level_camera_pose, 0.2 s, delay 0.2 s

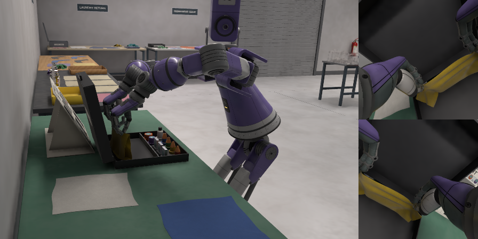R -279 431 1501, 0 100 0, -94 0 -35, 0, tips 17 40 123, 23 50 123, 8 47 126, -10 43 56. L -217 432 1337, 0 100 0, 94 0 34, 0, tips 17 -37 123, 23 -52 124, 8 -46 125, -10 -43 56. Base. Camera 556, 1 27 96, 100 -3 0
R430608625500600500406500465000t500500500i500500500m500500500r500500500 L446608584500600500594500534000t500500500i500500500m500500500r500500500 B500500500

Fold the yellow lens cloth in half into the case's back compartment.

R435613627500600500406500465000t499509497i500498499m498493496 L450613586t500490496i500502500m498506496r500500501
